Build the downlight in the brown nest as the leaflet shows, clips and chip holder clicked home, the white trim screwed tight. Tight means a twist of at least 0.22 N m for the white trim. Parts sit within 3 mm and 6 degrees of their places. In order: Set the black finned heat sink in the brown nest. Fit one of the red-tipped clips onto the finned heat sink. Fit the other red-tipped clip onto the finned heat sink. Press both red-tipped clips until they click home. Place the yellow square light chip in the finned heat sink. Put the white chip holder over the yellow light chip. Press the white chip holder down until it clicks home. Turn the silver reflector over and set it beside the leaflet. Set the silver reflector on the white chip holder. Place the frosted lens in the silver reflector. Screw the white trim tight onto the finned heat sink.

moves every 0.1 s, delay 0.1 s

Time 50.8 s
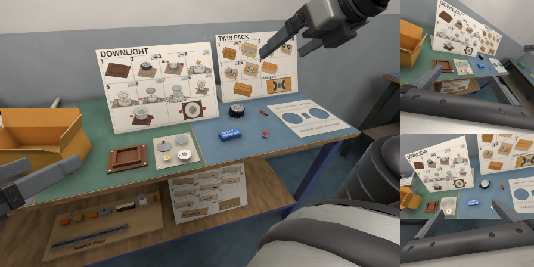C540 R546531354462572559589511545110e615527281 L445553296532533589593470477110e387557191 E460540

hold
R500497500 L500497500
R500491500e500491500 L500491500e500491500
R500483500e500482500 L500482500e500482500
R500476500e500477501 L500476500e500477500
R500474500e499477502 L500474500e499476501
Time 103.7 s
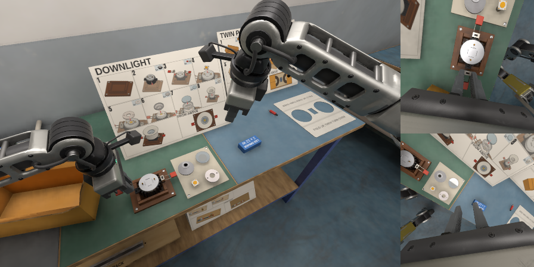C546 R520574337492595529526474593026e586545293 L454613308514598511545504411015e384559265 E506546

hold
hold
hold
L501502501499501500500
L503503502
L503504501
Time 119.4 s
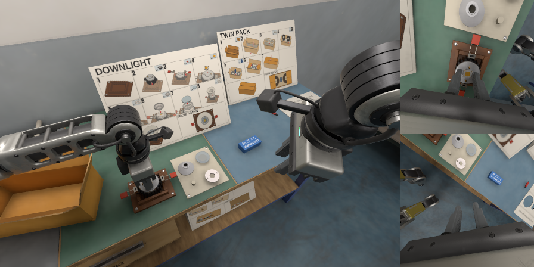C546 R541576302493596528526474593027e613542274 L465615313500600500545500410026e399562285 E506546

R481526513498509506500 L491464501503498501500
R476532516498511508500 L485457502504497501500
R473536517498512509500 L483452502505496501500
R472536518498513510500 L482452501505496501500
R472536519498513510500 L480452501505495502500e486469497
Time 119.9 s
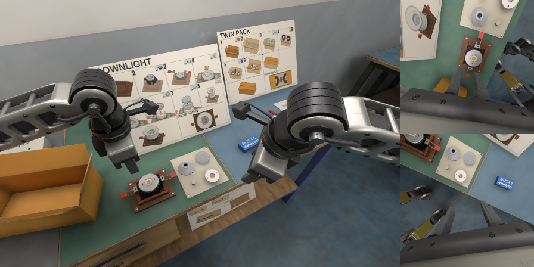C546 R528594311485595526549484586060e605554278 L457590314498600508550508414026e393551284 E506546

R472537519497513510500 L477455502505495502500e484467493
R472536518497512509500 L466469502506494502500
R474532516497511508500 L455484502507494502500
R480525512498509507500 L449494502507493502500
R486518509498507505500 L448498502507493501500
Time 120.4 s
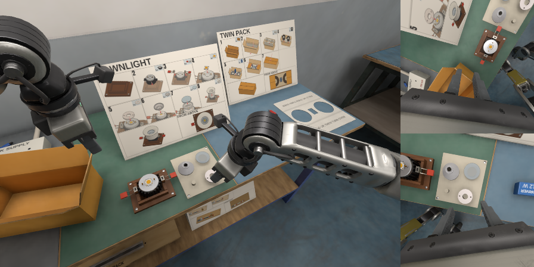C546 R515610319476594525566497575060e596565280 L440576315494598518557518420026e383540275 E506546

R493509505499504503500 L449500502506493501500
L452500502506494502500
L462499502505495502500
L473499501503496501500
L486500501
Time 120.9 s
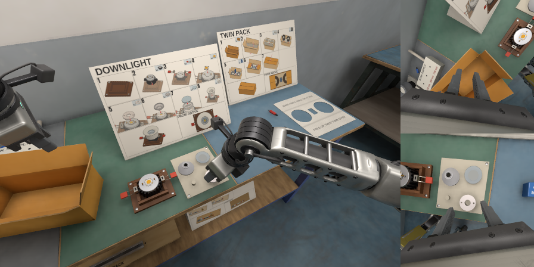C546 R512614321474593525570500572060e593568279 L415576316489595528566528430026e373528247 E506546

hold
hold
hold
hold
R497510503
R495520505500499500500
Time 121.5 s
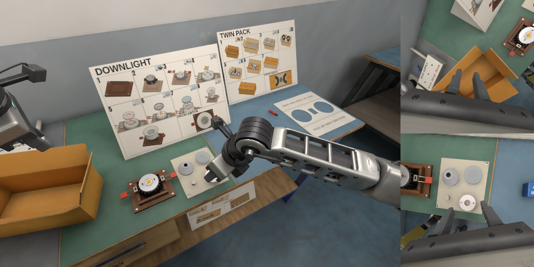C546 R512614321474593525570500572060e593568279 L414576316489595528566528430026e373528246 E506546

R494521505
R496516504
R498509502
hold
hold
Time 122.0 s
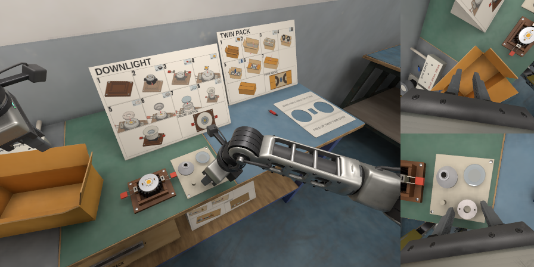C546 R510622323474593525569500572060e590571279 L414576316489595528566528430026e373528246 E506546

R499499500500500500476
hold
hold
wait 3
R495491497
R487483494500501500500
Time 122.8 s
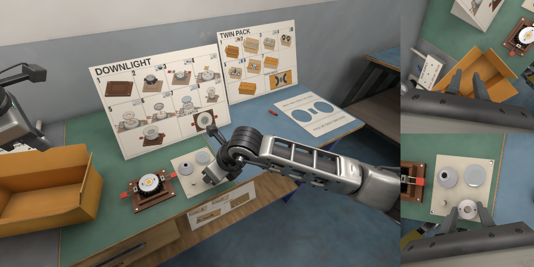C546 R510622323474593524569500572043e589571279 L414576316489595528566528430026e373528246 E506546

R472483488500502500500
R460487481500503500500
R453489478500503499500
R452489478500503500500
R453489479500503500500
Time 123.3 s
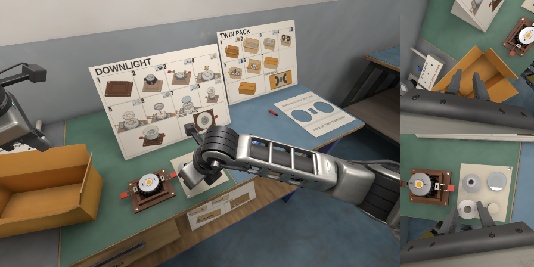C546 R491614315475593526572500569043e572572286 L414576316489595528566528430026e373528246 E506546

R456490480500503500500
R465491483
R475494488500501501500
R487497494500501501500
hold
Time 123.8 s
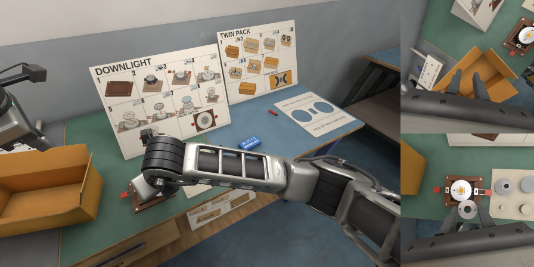C546 R472609306476593527575500566043e556572287 L414576316489595528566528430026e373528246 E506546

hold
hold
R494501507
R488502513
R484503517500499500500
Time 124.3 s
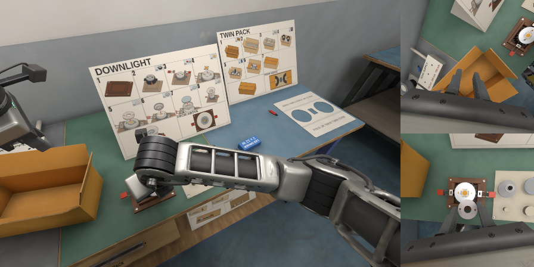C546 R470610308476593527575500566043e555572287 L414576316489595528566528430026e373528246 E506546

R484505517
R489506512
R495505506
R498505502
R499505501
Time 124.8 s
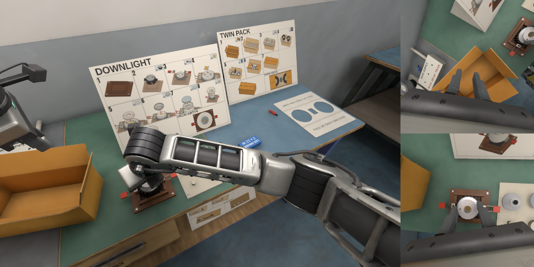C546 R465612314476593527574500567043e549571288 L414576316489595528566528430026e373528246 E506546

R500506500
R500505500
hold
hold
R500502500500500499510
R500502500500500499509
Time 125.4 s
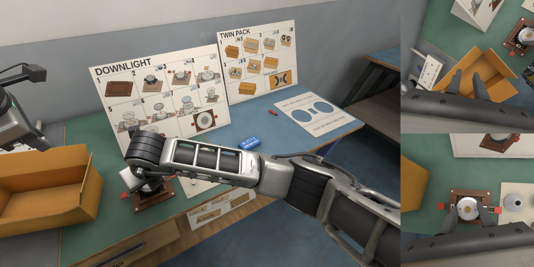C546 R465614314476593527574500567043e549571288 L414576316489595528566528430026e373528246 E506546

hold
hold
hold
hold
R501498499496500496500
R502497499491500492500
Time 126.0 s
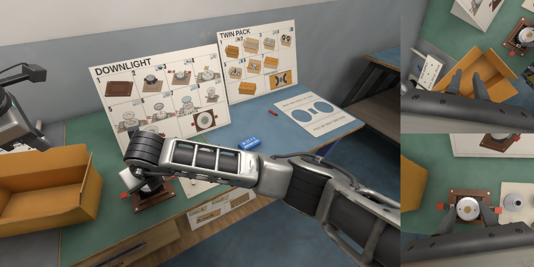C546 R465614314477594526574500567052e548571287 L414576316489595528566528430026e373528246 E506546

R502495499487500488500
R502495498485500486500
R501496498486500488500
R500497500490500491500
R500499501495500495500
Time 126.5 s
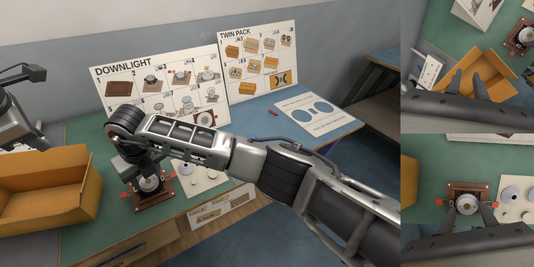C546 R466612313498600503574500567052e536564289 L414576316489595528566528430026e373528246 E506546

hold
hold
hold
R500500500500500500460
R500500500500500500460
R500500500500500500460
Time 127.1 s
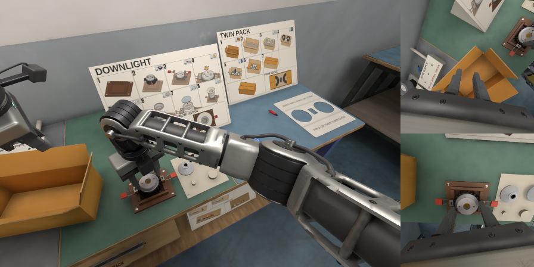C546 R466612313501600500574499567031e533562289 L414576316489595528566528430026e373528246 E506546

R500500500500500501484
hold
hold
R500501500
R500503500
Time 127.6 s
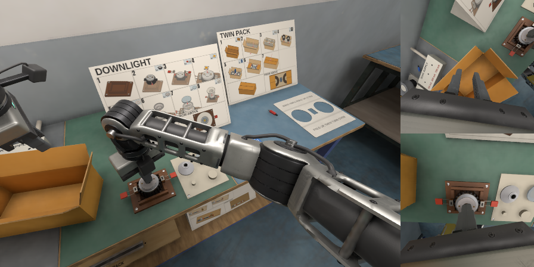C546 R466612313500600500574500567000e533562289 L414576316489595528566528430026e373528246 E506546

R500504500
R500503500
R500502500
R500502500
hold
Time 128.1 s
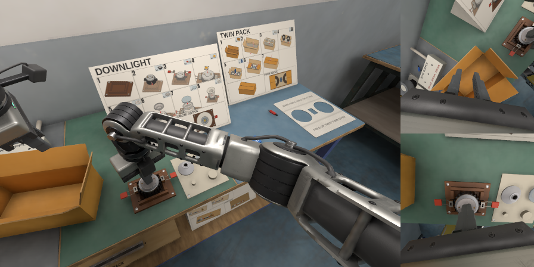C546 R466614313500600500574500567000e533563289 L414576316489595528566528430026e373528246 E506546

hold
R500504500
R500508500
R500511500
R500514500
R500516500
R500518500 L499501501
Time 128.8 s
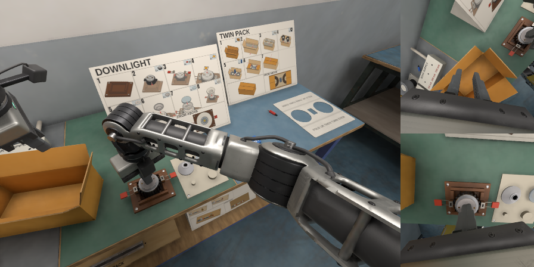C546 R465614314500600501574500567000e533563289 L414576316489595528566528430026e372528247 E506546

hold
R500517500
R500512500
R500508500
R500504500
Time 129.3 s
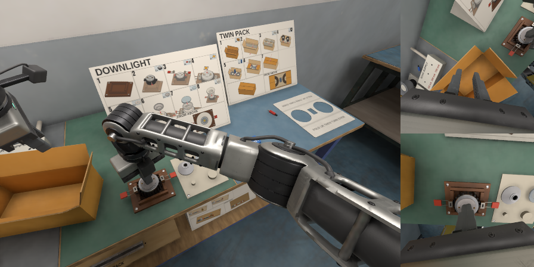C546 R465614314500600500574500567000e533563289 L414576316489595528566528430026e372528247 E506546

R500502500
R500501500
hold
hold
R503494501500499501540
R506488504501496502540
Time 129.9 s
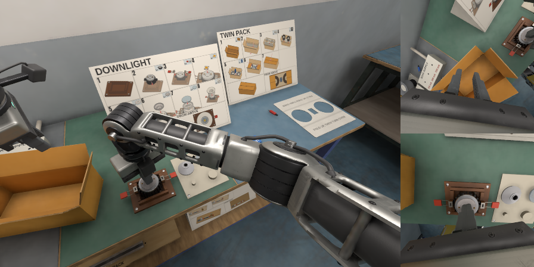C546 R466614313500600500574500567000e534562289 L414575316489595528566528430026e373528246 E506546

R513489509501491505540
R519495512502487507537
R522499514503485508500
R522500514503484509500
R523500514503484509500e535508500
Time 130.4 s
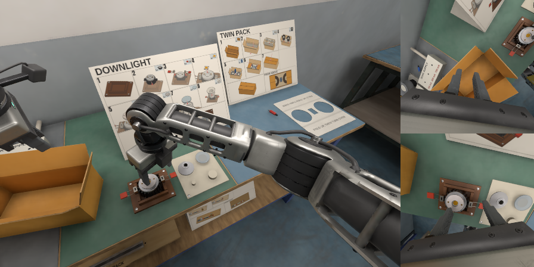C546 R474610319488599503558505581068e550564292 L414576316489595528566528430026e373528246 E506546

R523500514504484508500
R523501514505484508500
R523502515505485508500
R522505514505485508500
R521508513506486507500
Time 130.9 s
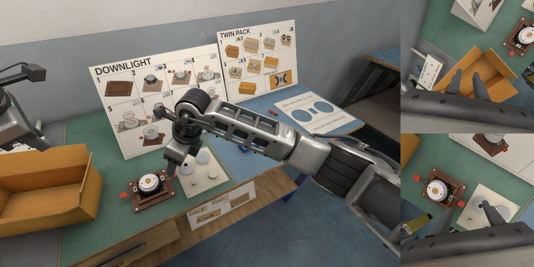C546 R487610327472596505531504595068e567566290 L414575316489595528566528430026e373528246 E506546

R517508510505489506500
R511507507504492504500
R505503504502496502500
R502501501
hold
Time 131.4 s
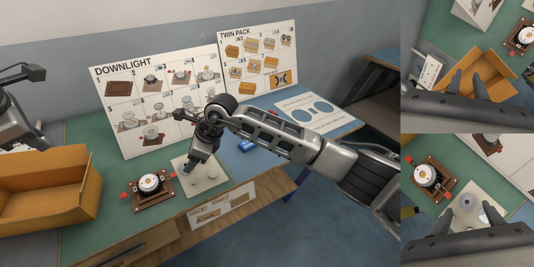C546 R493613331463593506516499599068e574568288 L414575316489595528566528430026e373528246 E506546

hold
R497509500
R493518501
R492520501
R493516501
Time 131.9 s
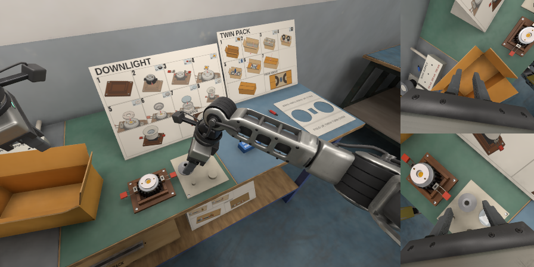C546 R491618331463593506516500599068e571570287 L414575316489595528566528430026e373528246 E506546

R495514501
R495513501
R497508500
hold
hold
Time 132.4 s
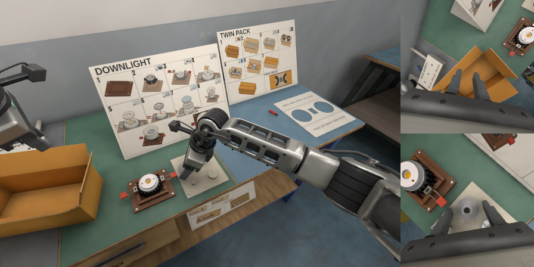C546 R489624331464593506516500599068e569571287 L414575316489595528566528430026e373528246 E506546

R500500501500500500480
hold
hold
hold
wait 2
R500489498500499504500 L512497499499500494540
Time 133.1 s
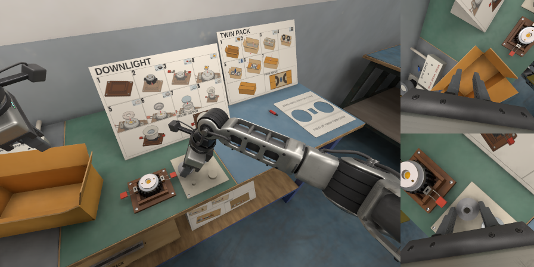C546 R489624331464593506516500599051e569571287 L414575316489595528566528430026e373528246 E506546

R501477496501498509500 L527493499499501488540
R502467493503494522500 L542489499498501481534
R502460488505490534500 L552486498497501476500
R504455486507490541500e540524462 L556484498497501474500
R505451485509491543500e529528457 L557483498496501474500
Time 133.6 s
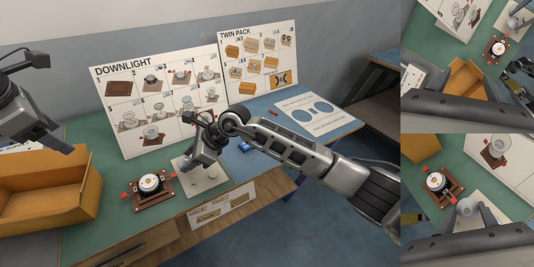C546 R490608327431572505506498600051e585577277 L433570315519595524570504429072e373530251 E506546

R507450485510492543500 L557483498496501473500
R509450486511493543500 L556482498496501473500
R510450486512496544500 L556481498496501473500
R511449486512499545500 L556481498496502473500
R514449486512501544500 L555481498496502473500
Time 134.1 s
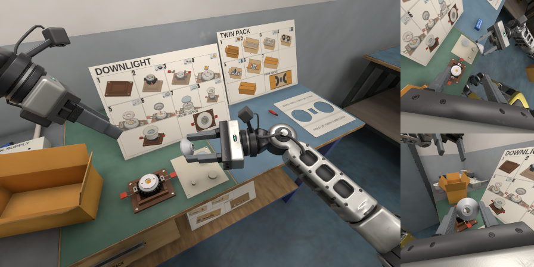C546 R494582319400501503502481598051e585593255 L464561314563576517561466429072e376535261 E506546

R516450486512502544500 L554480498496501473500
R517452486511504543500 L553480498496501474500
R514464489508504533500 L540485498498501480500
R507483495504502516500 L518493499
L504499500500500498500
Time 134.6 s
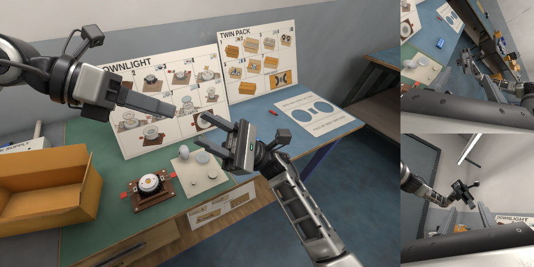C546 R502559313422437501525472593048e567602244 L489551313589544511539440430072e381543269 E506546

hold
hold
R500500500 L500500500
hold
R500501501499500499522 L498500499499500500538
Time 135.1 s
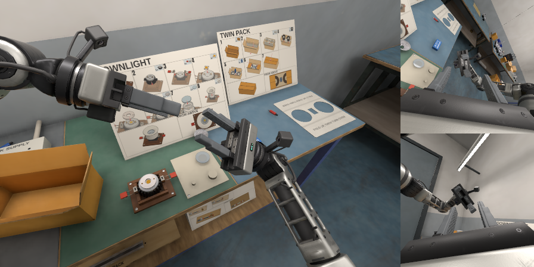C546 R502559313423436501525472593048e567602244 L490551313589544511539439431072e381543270 E506546

R499508507496499492500 L488501495497498502500
R497517514492498483500 L476501489494496505500
R495526522487498474500 L464502483491495508500
R494533527482498467500 L454503479488493509500
R496537530479501464500 L449503476487492510500
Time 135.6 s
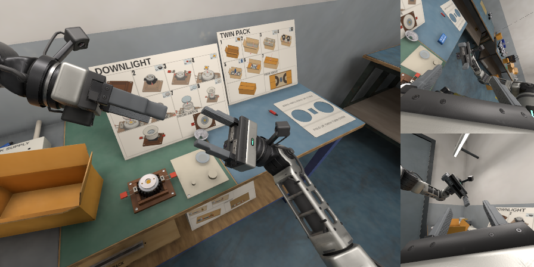C546 R501565319410456505517478596070e576599249 L480552309585551512546437438110e376536260 E506546

R498539532479504464500 L448502475487492510500
R499540532479507464500 L448502476487492510500
R501540533479511464500 L448502476487491511500e507469447
R503540533480516466500 L447502476488491511500e511476450
R504539534482521467500e499464536 L447503476489490511500
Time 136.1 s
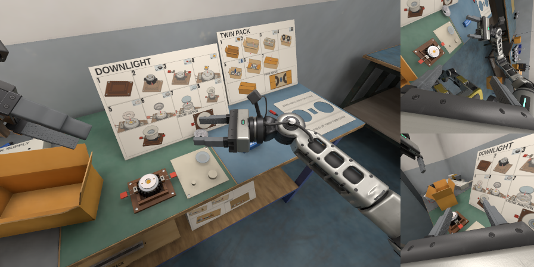C546 R500588337407532520523508597070e595575272 L450553294571570510568436465110e375513224 E506546

R505538534485524468500e486470535 L447503476489489511500
R506536534487525469500e473476534 L446502476489489511500
R507534533490527470500 L446502476489489511500
R507531530494528473500 L446502476490489511500
R506524524497523479500 L446503476491488511500
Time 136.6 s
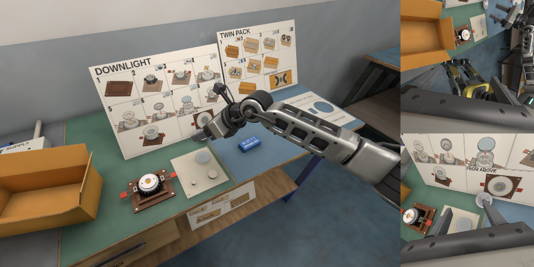C546 R503608355454580539567503574070e580564288 L421554281554584508584447493110e386503204 E506546

R505516516498517485500 L446503476491487512500e514495480
R502508507498509491500 L447505476491487512500e506510483
R500503501499503497500 L449510477492487512500e503514486
L452520479493488511500e505506489
L457530481495488510500e506501492
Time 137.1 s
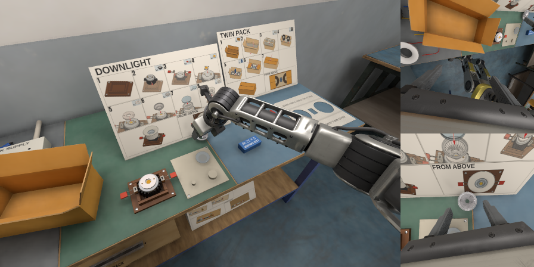C546 R504614361479588543581490559070e572562292 L396557270536593505591464518110e390505196 E506546

L461539484496489510500
L465543486497490509500
L468546486497490509500
L470546486497490509500
L470546487497491508500
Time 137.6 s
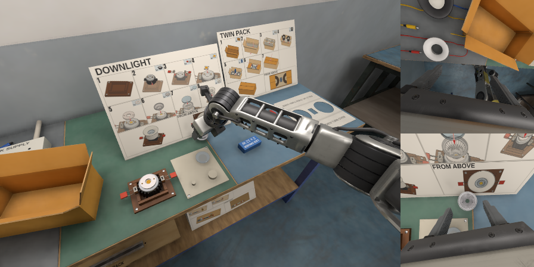C546 R504614361479588543580491559070e572562292 L376577261519598504590481539110e391506194 E506546

L470546487497491508500
L471545487498490509500
L473542487498491508500
L478533490498493506500
L484523493498495505500
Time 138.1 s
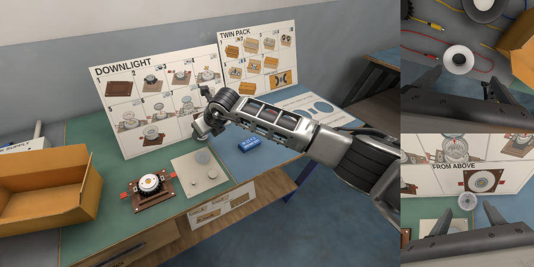C546 R504614361479588543580491559070e572562292 L360601254504600501583496555110e387508199 E506546

L491512496499497503500
hold
hold
hold
hold
R499505504498498503500
